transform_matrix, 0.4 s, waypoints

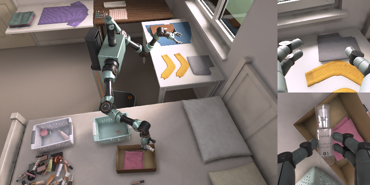R 440 -717 822, 12 -17 -98, -40 -91 10, 25, tips 0 -18 145, 12 23 147, -12 24 146. L 664 327 1066, 90 19 -39, 14 -98 -16, 80, tips 0 49 145, 12 -48 146, -12 -48 147. Base. Camera 445 -1200 2131, -8 60 -80, 99 13 0
right matrix: 0.910 -0.397 0.123 0.440 -0.376 -0.912 -0.166 -0.717 0.178 0.105 -0.979 0.822; gripper: 0.025; thumb: 0.000 -0.018 0.145; index: 0.012 0.023 0.147; middle: -0.012 0.024 0.146
left matrix: 0.417 0.136 0.899 0.664 -0.093 -0.977 0.192 0.327 0.904 -0.164 -0.394 1.066; gripper: 0.080; thumb: 0.000 0.049 0.145; index: 0.012 -0.048 0.146; middle: -0.012 -0.048 0.147
base: 0.000 0.000 0.000

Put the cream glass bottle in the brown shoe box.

right matrix: 0.755 -0.626 0.197 0.448 -0.591 -0.779 -0.209 -0.754 0.284 0.042 -0.958 0.825; gripper: 0.010; thumb: 0.000 -0.005 0.140; index: 0.012 0.007 0.142; middle: -0.012 0.017 0.144
left matrix: 0.417 0.137 0.899 0.664 -0.092 -0.977 0.191 0.327 0.904 -0.162 -0.395 1.067; gripper: 0.079
base: 0.000 -0.001 0.000
